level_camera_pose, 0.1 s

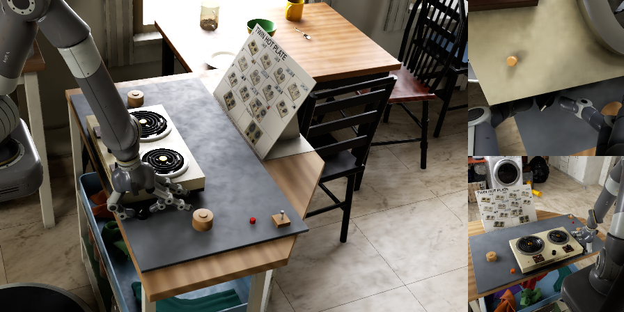R -156 1166 1286, 18 98 4, 96 -19 20, 38, tips 0 -32 158, 30 125 157, 0 29 160, -30 123 158. Base. Camera 2050, 5 59 80, 100 -8 0
R461792572518598504596481520038t500500500i500500500m500500500r500500500 B500500500

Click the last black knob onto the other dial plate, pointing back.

R461792572518598504596481521029t500505500m500495500r500501499
